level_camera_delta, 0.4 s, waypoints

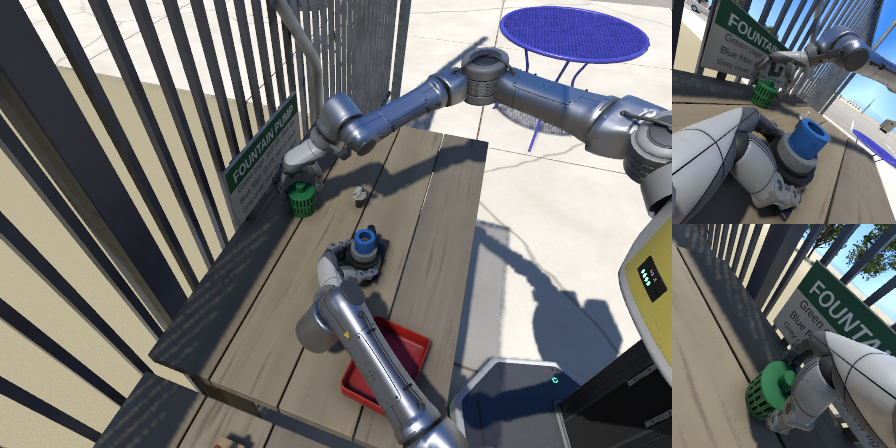R -99 671 727, 0 100 0, -99 0 -15, 69, tips 12 8 134, 26 93 135, 7 92 135, -12 47 60. L 50 696 530, 72 41 57, 62 0 -78, 70, tips 12 -8 134, 25 -96 138, 7 -93 135, -11 -47 61. Camera 729, -1 74 67, 100 1 0

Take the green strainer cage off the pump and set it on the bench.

R499501500500500500522t499489500i499512500m500513500r500499506 L499506501500500499485t503461493i500506501m499520497r500500500
